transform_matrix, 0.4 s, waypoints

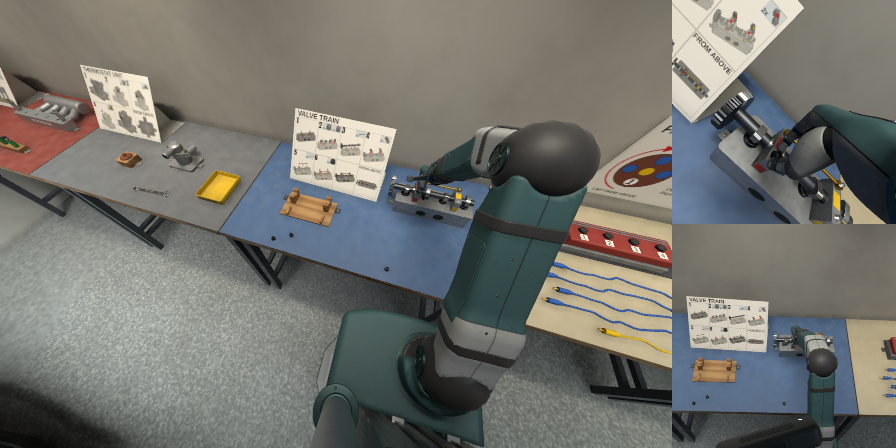R 645 35 136, 0 0 -100, 100 4 0, 6, tips 16 32 125, 15 61 125, 6 44 70. Base. Camera 7 191 780, 52 14 -84, 26 -97 0
matrix: -0.037 0.999 -0.003 0.645 0.999 0.037 -0.002 0.035 -0.002 -0.003 -1.000 0.136; gripper: 0.006; thumb: 0.016 0.032 0.125; index: 0.015 0.061 0.125; middle: 0.006 0.044 0.070
base: 0.000 0.000 0.000

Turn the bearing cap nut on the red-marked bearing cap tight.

matrix: -0.029 1.000 0.007 0.645 1.000 0.029 0.001 0.035 0.001 0.007 -1.000 0.136; gripper: 0.000; thumb: 0.003 0.036 0.124; index: 0.027 0.057 0.125; middle: 0.006 0.044 0.069
